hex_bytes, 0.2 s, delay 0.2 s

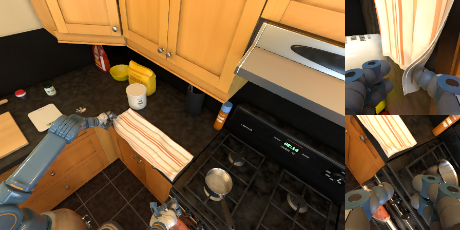R 46 794 187, 31 57 76, 85 -53 5, 24, tips 0 -24 116, 15 23 118, -15 23 118. L -354 914 758, 58 50 64, -33 87 -37, 28, tips 0 26 116, 15 -25 117, -15 -24 118. Camera 1870, 6 74 67, 100 -8 0

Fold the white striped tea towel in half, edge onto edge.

800800800800800800CAD8008008008008008008008008008077F482C68680A7F2C1D800800800800800800800800800
